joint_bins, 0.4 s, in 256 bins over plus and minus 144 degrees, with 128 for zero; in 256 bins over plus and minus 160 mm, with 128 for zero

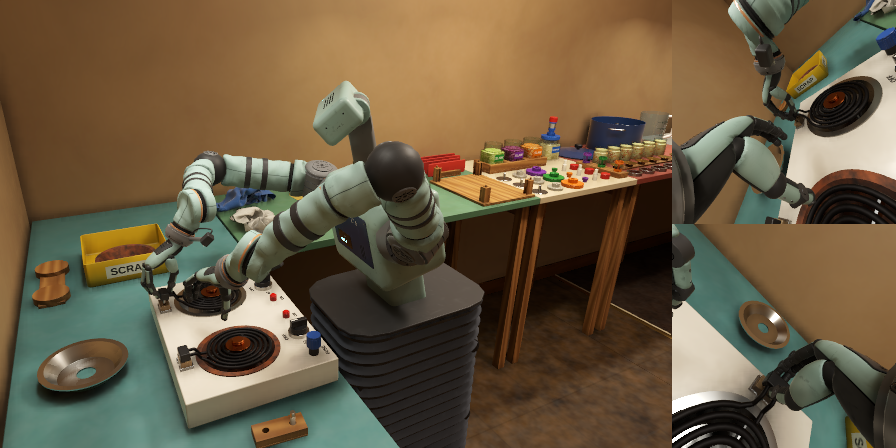R joints 105 46 -76 100 93 -94 109, 577 -35 107, -2 4 -100, 100 0 -2, 12, tips 13 29 104, 20 53 106, 6 54 106. L joints 151 66 -147 118 32 10 81, 514 116 135, 13 -20 -97, -54 81 -24, 70, tips 13 2 104, 20 -81 105, 6 -81 105. Torso joints 167. Base. Camera 689 1008 663, -42 -83 -37, -89 45 1

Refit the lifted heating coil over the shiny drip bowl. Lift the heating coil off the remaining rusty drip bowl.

127 127 127 128 127 128 129 0 128 128 128 128 128 128 128 128 128 128 128 128 128 128 128 128 222 128 128 128 128 128 128 128 128 128 128 128 128 128
